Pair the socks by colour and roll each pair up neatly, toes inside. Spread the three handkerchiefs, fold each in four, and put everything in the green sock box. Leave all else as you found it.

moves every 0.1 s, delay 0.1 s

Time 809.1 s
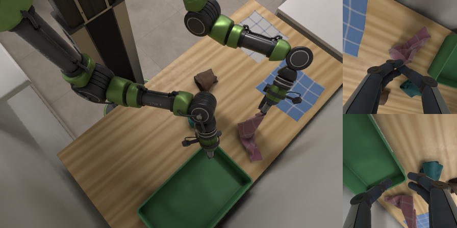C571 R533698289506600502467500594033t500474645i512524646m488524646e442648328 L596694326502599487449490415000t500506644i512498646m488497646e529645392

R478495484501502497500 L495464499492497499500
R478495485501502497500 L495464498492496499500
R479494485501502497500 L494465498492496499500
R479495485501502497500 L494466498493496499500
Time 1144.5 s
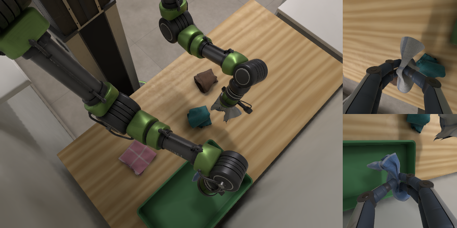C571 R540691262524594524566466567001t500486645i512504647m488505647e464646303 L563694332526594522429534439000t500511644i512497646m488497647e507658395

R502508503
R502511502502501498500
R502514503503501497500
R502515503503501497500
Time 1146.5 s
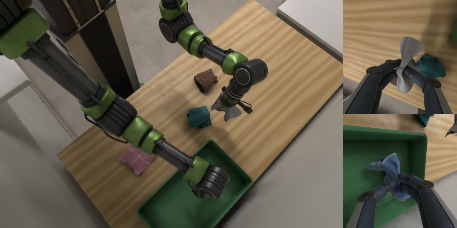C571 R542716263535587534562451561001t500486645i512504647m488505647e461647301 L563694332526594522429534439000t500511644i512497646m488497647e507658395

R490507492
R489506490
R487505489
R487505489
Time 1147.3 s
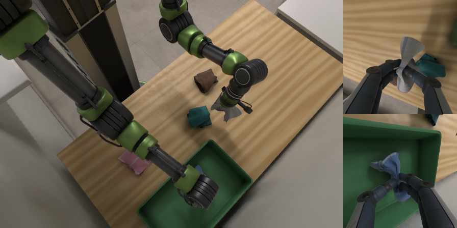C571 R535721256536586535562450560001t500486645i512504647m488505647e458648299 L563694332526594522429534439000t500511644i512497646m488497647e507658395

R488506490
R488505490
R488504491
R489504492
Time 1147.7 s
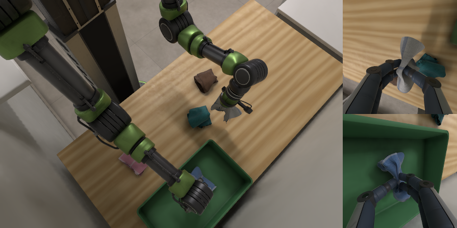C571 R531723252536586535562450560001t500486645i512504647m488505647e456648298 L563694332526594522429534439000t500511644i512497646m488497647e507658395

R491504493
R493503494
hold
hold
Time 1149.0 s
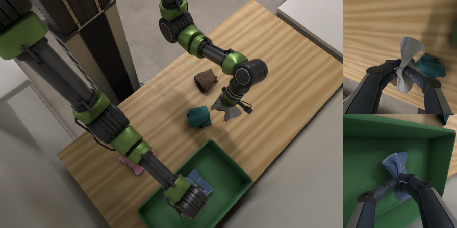C571 R527725249536587535562450560001t500486645i512504647m488505647e455648297 L563694332526594522429534439000t500511644i512497646m488497647e507658395

R492505494
R491506492
R490507492
R490508492
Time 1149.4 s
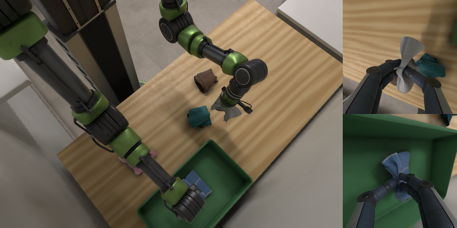C571 R524727247536586535562450561001t500486645i512504647m488505647e454648295 L563694332526594522429534439000t500511644i512497646m488497647e507658395

R490508492
R490508491
R490508491501500499500
R490508491
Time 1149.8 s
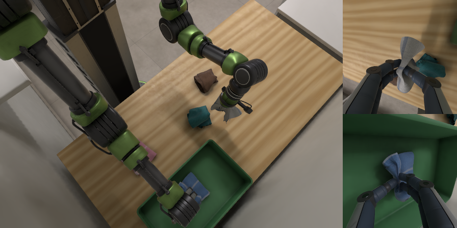C571 R521730243536586535562449560001t500486645i512504647m488505647e454647294 L563694332526594522429534439000t500511644i512497646m488497647e507658395

R490508491501500499500
R490507492501500499500
R491507493
R492506495501500499500
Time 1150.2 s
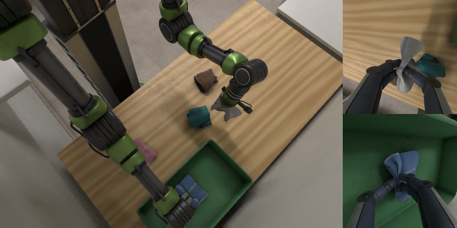C571 R518733240537585537561448560001t500486645i512504647m488505647e454646291 L563694332526594523429534439000t500511644i512497646m488497647e507658395

R494504496
hold
hold
hold
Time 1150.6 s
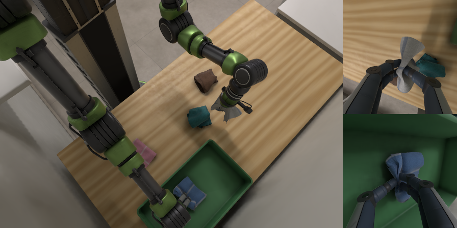C571 R517734239538585537561447559001t500486645i512504647m488505647e453646290 L563694332526594523429534439000t500511644i512497646m488497647e507658395

hold
R499500500t500522489i500483490m500482489
R499500500500501500500t500511495i500495496m500494495
R499499500499501500500t500498500i500509499m500509499
R499497501498501501500t500493501i500514500m500513500
R499496501497500502500t500492502i500514500m500514500
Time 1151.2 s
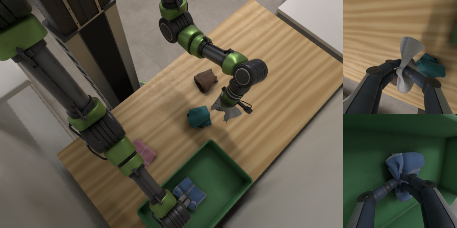C571 R516735239538585536561448559009t500485644i512511646m488511646e453646290 L563694332526594523429534439000t500511644i512497646m488497647e507658395

R499495501496500503500i500509500m500509500
R499495501495500505500t500498500i500503500m500503500
R499494500494500506500
R499492500494500507500
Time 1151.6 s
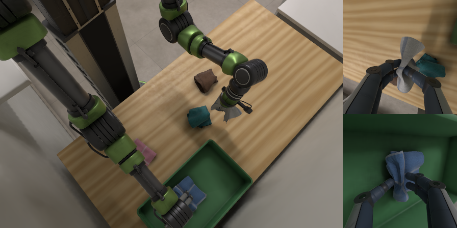C571 R516733239534588532563453562023t500480645i512520646m488519646e453647292 L563694332526594523429534439000t500511644i512497646m488497647e507658395

R498488500493500507500
R499485501491500508500
R500483502490500510500
R502482503490500510500
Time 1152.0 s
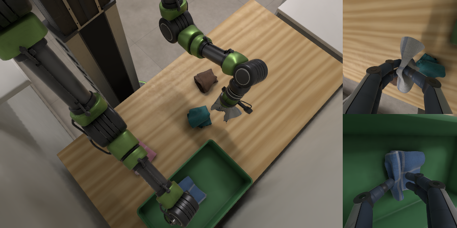C571 R516729238524594523567467566023t500480645i512520646m488519647e454648295 L563694332526594523429534439000t500511644i512497646m488497647e507658395

R503482505490500510500
R504485505491500509500
R503489505493500508500
R503493503495500505500
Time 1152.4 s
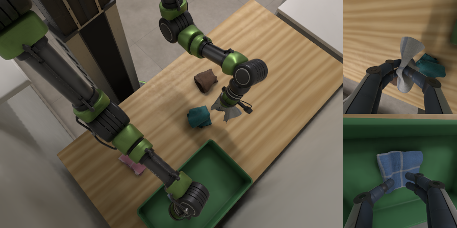C571 R517724239515598513570480568023t500480645i512520646m488519647e455649298 L563694332526594523429534439000t500511644i512497646m488497647e507658395

hold
hold
hold
R500499501499500501500t500503500i500496500m500496500 L501499498
R502499502498500502500t500504500m500495500 L503498495501500499500
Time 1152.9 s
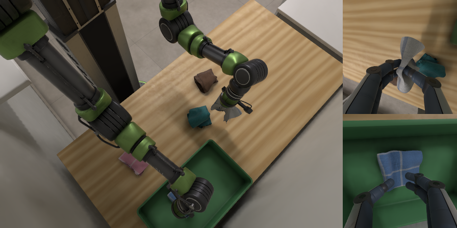C571 R517723239511599510571485569022t500480645i512519646m488519647e457648299 L563694332526594522429534439000t500511644i512497646m488497647e507658394

R505498503496500504500t500504500i500496500m500495500 L506497490502500498500
R507497503494500505500t500504500i500496500m500495500 L509496486502500497500
R509496503493500505500t500504500i500496500m500495500 L511496484502499496500
R509496502492500506500t500504500i500496500 L511496483503499496500
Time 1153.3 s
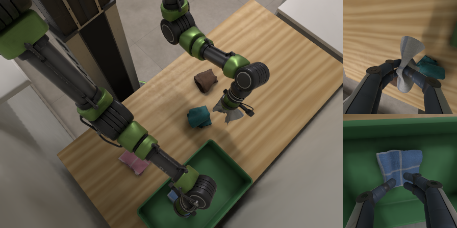C571 R519723240508599506571490569013t500484645i512515646m488514647e459647299 L565694329528593524429537439000t500511644i512497646m488497647e509657392

R509496503492500506500t500501500i500499500 L510495483503500496500
R508496503493500506500t500508497i500494498m500493497 L510495484503500497500
R508496503494500505500t500502499i500499499m500498499 L509496487502500497500
R506496502495500503500t500507497i500494498m500495498 L506497490
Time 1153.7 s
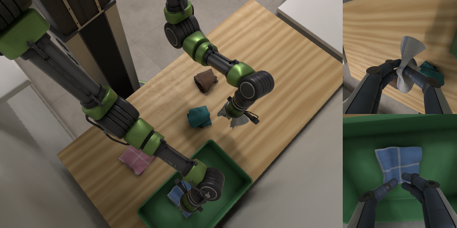C571 R522722240501600498572501570005t500488645i512511646m488509646e463645300 L569692323532591528431542440000t500511644i512497646m488497647e512655386

Rt500498502i500500501m500503501 L503498494
Rt500501500i500499500m500499500
Rt500505498i500496499m500496499
Rt500498501i500501501m500502501
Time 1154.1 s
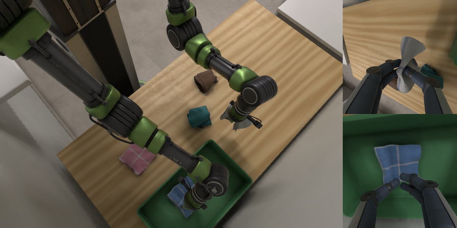C571 R523721241498600493572506570000t500491644i512509646m488508645e465644300 L571692321533590529432544441000t500511644i512497646m488497647e514653383

hold
hold
hold
hold
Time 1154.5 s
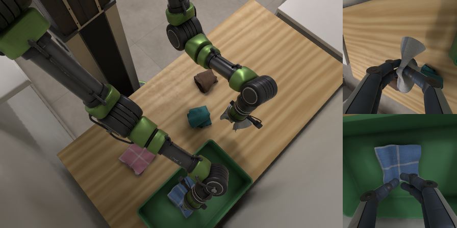C571 R523721241498600493572506570003t500489645i512509646m488509646e465644300 L571692320533590528432543441000t500511644i512497646m488497647e514653383

L499499502
Ri500501500
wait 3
R499500501 L500500501
R499505501e503503498 L500505501e502504498
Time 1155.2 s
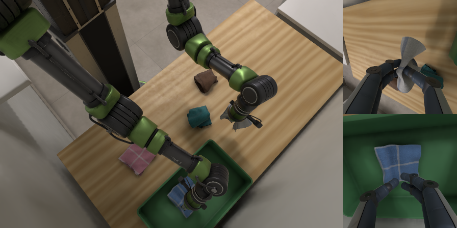C571 R523721241498600493572506570003t500489645i512510646m488509646e465644300 L571692321533590528432543441000t500511644i512497646m488497647e514654383

R499513501e503511498 L499513501e502512498
R499521501e503518498 L499521500e501520498
R500525500e504522498 L499526500e501524498
R500525500e503524498 L499525500e501525498
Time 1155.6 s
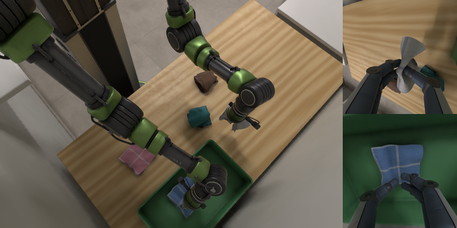C571 R523726241498600493572506570003t500489645i512510646m488509646e466647300 L571697321533590528432543441000t500511644i512497646m488497647e514657383

R499519500e502522499 L499519501e502522498
Re501514499
hold
R499499501
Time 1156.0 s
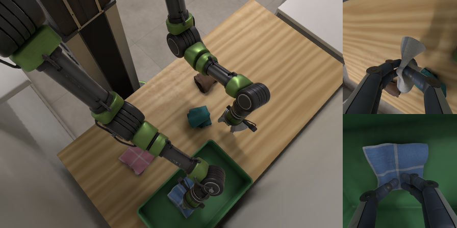C571 R523733240498600493572506570003t500489645i512510646m488509646e465656300 L571703321533590528432543441000t500511644i512497646m488497647e514665383

hold
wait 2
R500500501
R500502501
R500503501
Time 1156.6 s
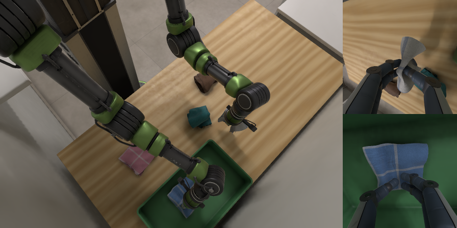C571 R523733240498600493572506570003t500489645i512510646m488509646e466655300 L571703321533590528432543441000t500511644i512497646m488497647e514665383

R499505501
R499505501499500501500
R499506501
R500504500
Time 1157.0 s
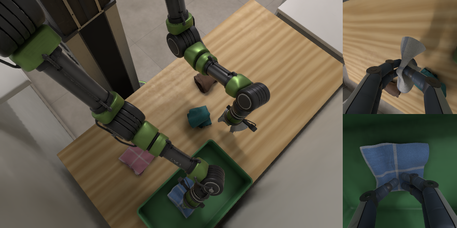C571 R523735241497600493571507570003t500489645i512510646m488509646e467655300 L571703321533590528432543441000t500511644i512497646m488497647e514665383

R500503500
hold
R499500501
hold
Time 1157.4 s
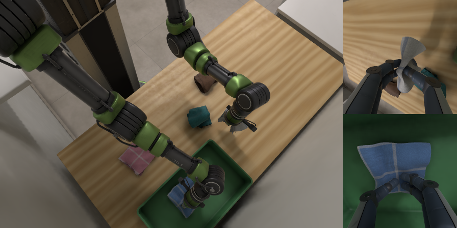C571 R524736240497600492571508570003t500489645i512510646m488509646e467654299 L571703321533590528432543441000t500511644i512497646m488497647e514665383

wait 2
R499500501
hold
R499501500
hold
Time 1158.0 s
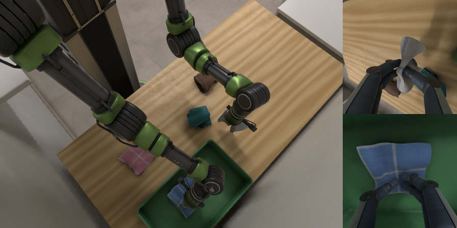C571 R524736241497600493571508570003t500489645i512510646m488509646e467654299 L571703321533590528432543441000t500511644i512497646m488497647e514665383

hold
R499500501
hold
R499501501
hold
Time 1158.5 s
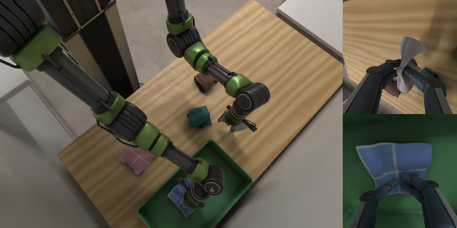C571 R524737240497600493571507570003t500489645i512510646m488509646e468654299 L571703321533590528432543441000t500511644i512497646m488497647e514665383

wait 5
R499500501
hold
hold
R500500500
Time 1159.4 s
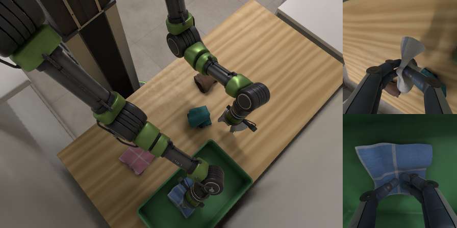C571 R523737240497600493571508570003t500489645i512510646m488509646e468654299 L571703321533590528432543441000t500511644i512497646m488497647e514665383

R501500499
R501500498
R502501497
R503501496
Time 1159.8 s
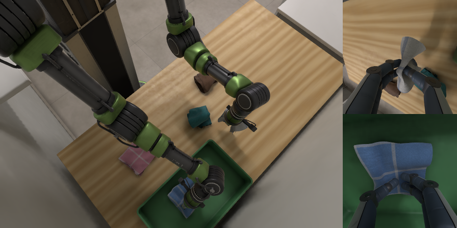C571 R524737240497600492571507570003t500489645i512510646m488509646e469653299 L571703321533590528432543441000t500511644i512497646m488497647e514665383

R504501495
R505500495
R505500495i500501501m500501501
R505499495
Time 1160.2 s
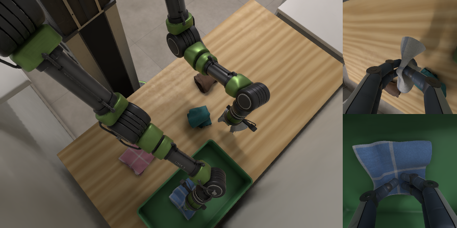C571 R525738238497600493571508570003t500489645i512509646m488509646e471650296 L571703321533590528432543441000t500511644i512497646m488497647e514665383

R505499495
R504500495m500502500
R503500496
R502499497i500502501
